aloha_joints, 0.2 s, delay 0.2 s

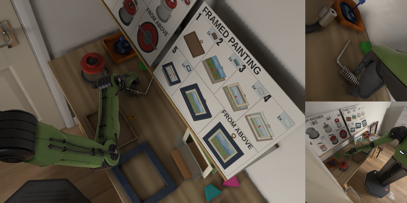R joints 2 33 88 -63 24, 468 -466 17, -13 -31 -94, 92 -40 0, 16, tips 15 25 124, 15 68 126, 6 43 74, -10 41 66. Torso joints 772. Base. Camera -236 -430 1257, 46 -9 -88, -7 -100 6
[0.034, 0.572, 1.529, -1.095, 0.412, 0.17, 0.015, 0.025, 0.124, 0.015, 0.068, 0.126, 0.006, 0.043, 0.074, -0.010, 0.041, 0.066, 0.772, 0.000, 0.000, 0.000]

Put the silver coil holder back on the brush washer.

[0.034, 0.572, 1.525, -1.090, 0.412, 0.09, 0.015, 0.030, 0.124, 0.015, 0.062, 0.126, 0.006, 0.043, 0.074, -0.010, 0.041, 0.066, 0.772, 0.000, 0.000, 0.000]
